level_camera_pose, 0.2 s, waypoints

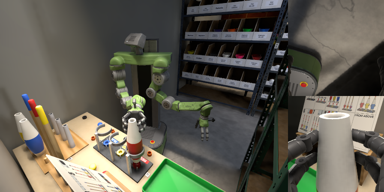R -75 452 557, -6 0 -100, -100 1 6, 37, tips 18 -27 145, 18 26 145, -18 32 146, -18 -33 146. L 432 828 917, 0 100 0, 1 0 -100, 126, tips 18 74 147, 18 -74 147, -18 -74 147, -18 74 147. Base. Camera 1341, -2 45 89, 100 5 0
R481613389494500400400501506037t500500500i500500500m500500500r500500500 L608707479500600500501500400126t500500500i500500500m500500500r500500500 B500500500

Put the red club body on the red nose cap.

R481619389494500400400501506022t500529487i500459478m500451475r500550475
